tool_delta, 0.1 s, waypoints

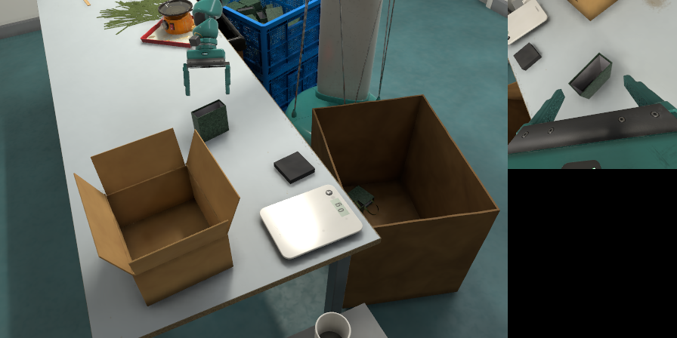R -187 785 1110, -1 74 -67, -100 0 1, 110. Camera 1667, -4 71 70, 100 6 0

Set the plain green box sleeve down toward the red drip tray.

R497498553501501500500
